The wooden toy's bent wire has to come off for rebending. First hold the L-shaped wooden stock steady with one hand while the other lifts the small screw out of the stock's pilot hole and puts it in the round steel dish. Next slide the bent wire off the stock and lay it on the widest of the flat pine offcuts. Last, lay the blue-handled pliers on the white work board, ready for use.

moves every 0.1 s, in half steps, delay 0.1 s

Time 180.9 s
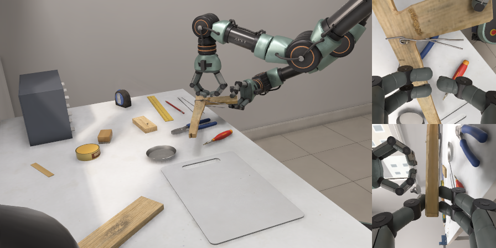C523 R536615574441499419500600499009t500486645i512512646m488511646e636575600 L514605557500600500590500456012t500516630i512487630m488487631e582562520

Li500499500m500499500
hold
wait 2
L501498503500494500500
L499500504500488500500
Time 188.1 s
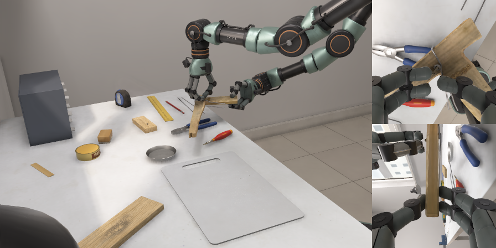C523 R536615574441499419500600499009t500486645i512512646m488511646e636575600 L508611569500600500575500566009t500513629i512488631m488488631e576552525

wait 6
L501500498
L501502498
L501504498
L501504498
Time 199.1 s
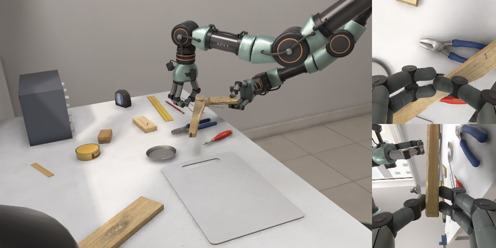C523 R536615574441499419500600499009t500486645i512512646m488511646e636575600 L491608545491599507570501571000t500508629i512494631m488496630e570557509

L466510440506464509500
L466516440506466509500
L467524441506468509500
L469532440505468511500
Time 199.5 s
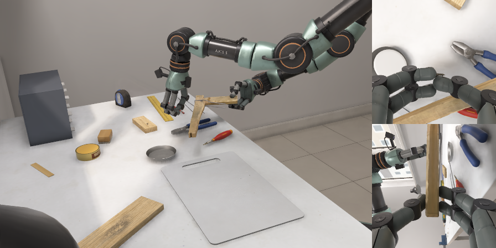C523 R536615574441499419500600499009t500486645i512512646m488511646e636575600 L484612532483598508550502587000t500508629i512494631m488496630e569559500

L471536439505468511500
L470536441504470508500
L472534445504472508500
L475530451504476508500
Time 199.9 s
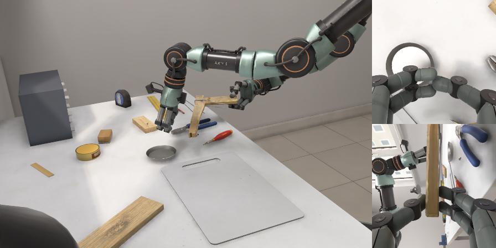C523 R536615574441499419500600499009t500486645i512512646m488511646e636575600 L477620520476597507530501595000t500507629i512495630m488496630e568560494

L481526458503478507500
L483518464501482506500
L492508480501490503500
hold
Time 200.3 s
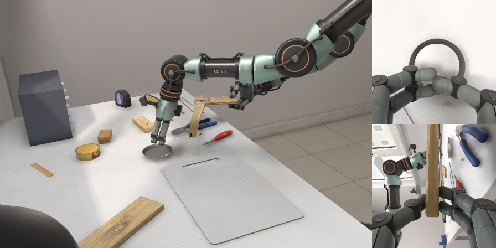C523 R536615574441499419500600499009t500486645i512512646m488511646e636575600 L473624513472596505518500598000t500507629i512495630m488496630e566559491

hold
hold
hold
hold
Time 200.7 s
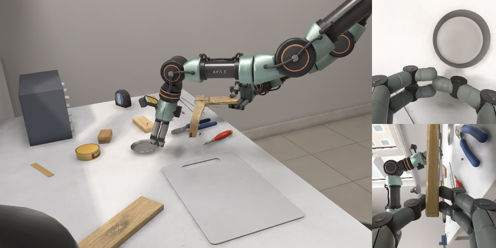C523 R536615574441499419500600499009t500486645i512512646m488511646e636575600 L473624513472596505517500598000t500507629i512495630m488496630e566559491

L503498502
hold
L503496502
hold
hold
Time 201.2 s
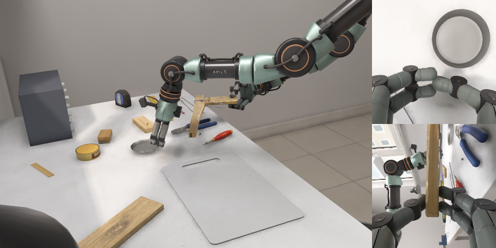C523 R536615574441499419500600499009t500486645i512512646m488511646e636575600 L473624513472596505518500598000t500507629i512495630m488496630e566559491

hold
R507494500 L505494503500504500500
R514490500 L507488507500508500500t500503500i500497500m500496500
R523484501 L512482511498512499500t500507500i500493500m500492500
R530480501 L518476517497518498500t500507501i500492501m500491501
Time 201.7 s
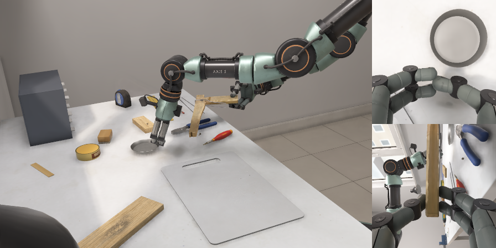C523 R537614574441499419500600499009t500486645i512512646m488511646e640577598 L473623514472596506521500598000t500508629i512494630m488494630e567559491

R539474500 L520468524495526497500
R546470500 L524462529495530494500
R555464501 L526458533495534494500t500501500i500498500m500499500
R559460502 L527456535495536494500
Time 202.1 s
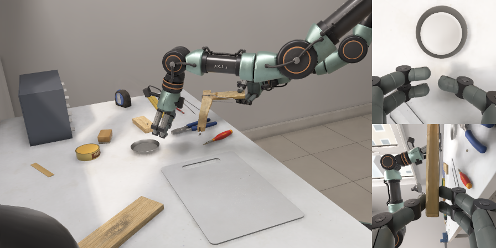C523 R545609574441500420500600499009t500486645i512512646m488511646e652582594 L477617519476597507539503592010t500514630i512487631m488487631e568560493

R559460502 L528460534492536494500
R558462501 L528464534492536494500
R552466502 L529470532495536494500
R548468501 L531474533495538494500
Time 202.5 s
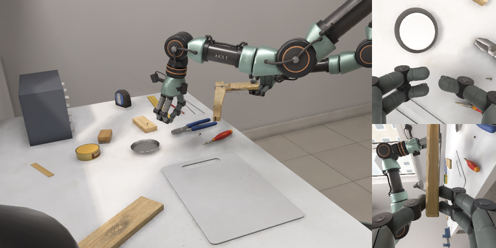C523 R557601575441500420500600499009t500486645i512512646m488511646e665584591 L483609526482598508562505578011t500514629i512486631m488487631e569560496

R539472500 L533482533493536493500
R534476499 L535488531493536493500
R522484500 L535490531495536494500
L534492528493536495500
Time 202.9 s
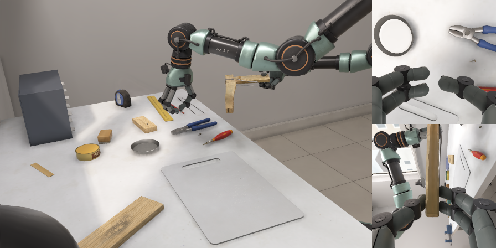C523 R565596575441500420500600499009t500486645i512512646m488511646e672585590 L489606533489599507581505559011t500514629i512486631m488487631e570560501

L535494531493538495500
L537496530493538493500
L536494529493536493500
L534492528493534495500
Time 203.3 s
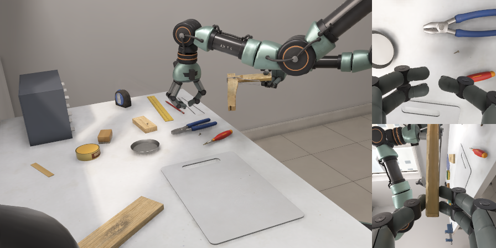C523 R565596575441499419500600499009t500486645i512512646m488511646e672585590 L497606539495600505594503535011t500514629i512486631m488487631e572561506

L532494527493532495500
L531496526495530494500
L526496523496526495500
L520496516497520498500
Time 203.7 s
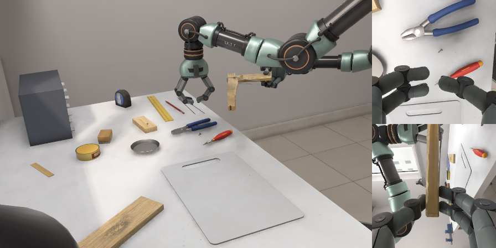C523 R565596575441499419500600499009t500486645i512512646m488511646e672585590 L503605545499600501599501513011t500514629i512486631m488487631e575561511

L513496509497512498500
hold
hold
hold
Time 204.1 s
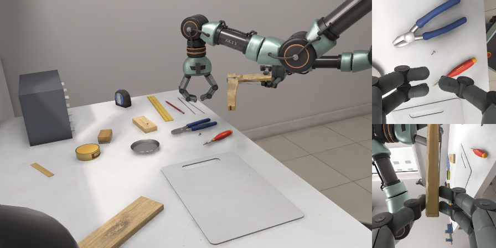C523 R565596575441499419500600499009t500486645i512512646m488511646e672585590 L505604546500600499600500505011t500514629i512486631m488487631e575561513

L503498499
R503500499
R503506499e496508502 L503506499e498508499
R503520499e496524502 L503520499e498522499
R501536498e496538502 L503538499e498536499
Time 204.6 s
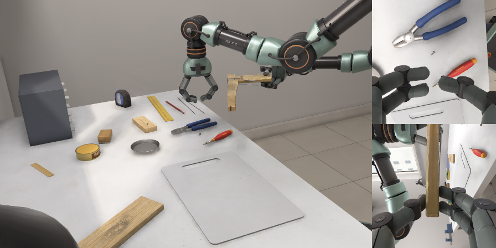C523 R565598575441499419500600499009t500486645i512512646m488511646e672587590 L505606546500600500600500506011t500514629i512486631m488487631e575563513

R501550498e496544502 L501550498e498544499
R500552500e495544504 L501552498e498544499
R502546501e496542502 L501546498e498542499
R503542499e496544502 L503542499e498542499
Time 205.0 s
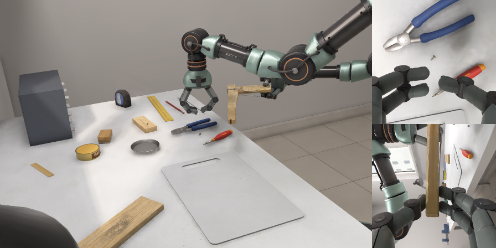C523 R565609575441499419500600499009t500486645i512512646m488511646e671596590 L505617546500600500600500506011t500514629i512486631m488487631e576572512

R503538499e497542501 L503538499e497540501
R501540498e497542501 L503538499e497540501
R501540498e497544501 L502540501e497542501
R501534498e497544501 L502536501e497542501
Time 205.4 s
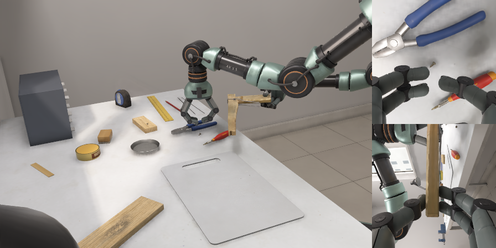C523 R565618575441499419500600499009t500486645i512512646m488511646e671605590 L505626546500600500600500506011t500514629i512486631m488487631e576581512

R503524499e500540500 L501524498e497536501
hold
hold
hold
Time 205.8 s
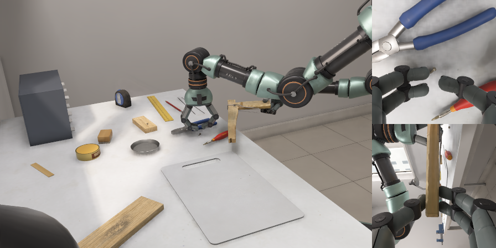C523 R565621575441499419500600499009t500486645i512512646m488511646e672610590 L505629546500600500600500506011t500514629i512486631m488487631e575586513

L503500499
hold
hold
hold
L503500499502506501500
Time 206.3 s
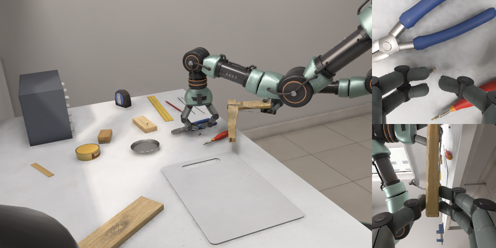C523 R565621575441499419500600499009t500486645i512512646m488511646e672610590 L505629546500600500600500506011t500514629i512486631m488487631e575586513

L502502501502510501500
L500508500500516500500
L498510499500520500500
L498512499500524500500
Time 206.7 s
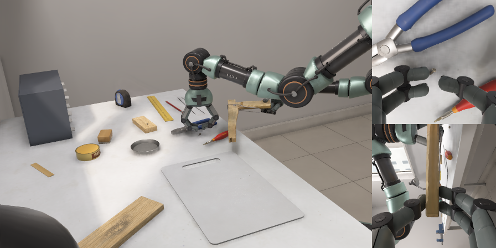C523 R565621575441499419500600499009t500486645i512512646m488511646e672610590 L505631547500600500600500497011t500514629i512486631m488487631e575586512

L500512500500524500500
L500512500500518500500
L501510498500512500500
L501508498
